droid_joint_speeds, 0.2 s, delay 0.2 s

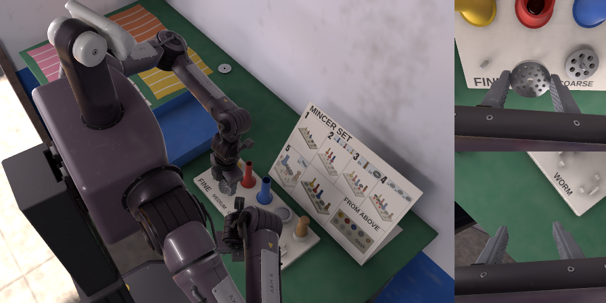R joints 0 69 -32 144 -75 -37 81, 239 -189 162, 10 18 -98, 86 -51 0, 60. L joints 66 23 -100 101 -75 -26 168, 351 46 81, 0 1 -100, 3 -100 -1, 53. Torso joints 874. Base. Camera -35 -602 1267, 31 51 -80, 85 -53 -1

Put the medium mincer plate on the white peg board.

[0.00, 0.01, 0.01, 0.00, 0.01, 0.01, -0.01, 0.45, -0.01, -0.02, 0.00, -0.03, 0.01, 0.00, -0.01, 0.58, 0.000, 0.000, 0.000, 0.00]
